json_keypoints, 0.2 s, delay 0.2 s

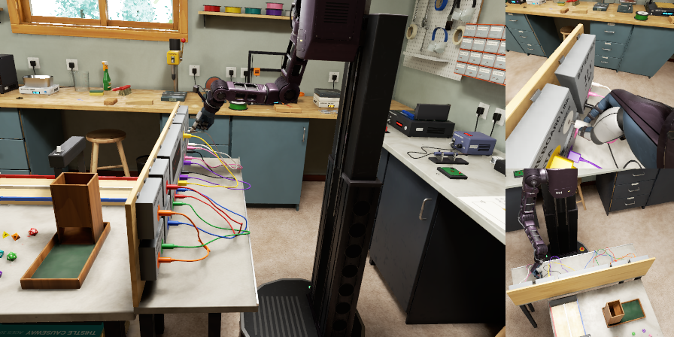R 466 -243 191, 55 29 -78, -7 -92 -38, 1, tips 14 29 105, 14 50 106, 6 37 55, -9 36 48, -18 34 44. Base. Camera 351 1173 611, -8 -92 -38, -100 7 6
{"arm": {"points": [399.0, -277.0, 284.7, 466.2, -232.6, 195.1, 464.8, -252.4, 186.8], "thumb": [14.3, 29.2, 104.9], "index": [13.9, 49.7, 106.3], "middle": [5.6, 36.9, 54.7], "ring": [-8.6, 35.5, 48.3], "little": [-18.4, 34.5, 44.0]}, "base": [0.0, 0.0, 0.000]}

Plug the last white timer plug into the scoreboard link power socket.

{"arm": {"points": [402.5, -276.4, 284.3, 469.6, -232.8, 194.4, 468.3, -251.2, 186.7], "thumb": [14.9, 38.2, 102.1], "index": [15.1, 40.4, 103.4], "middle": [5.5, 37.4, 54.4], "ring": [-8.6, 35.6, 48.3], "little": [-17.7, 33.8, 43.8]}, "base": [0.0, -0.1, 0.000]}
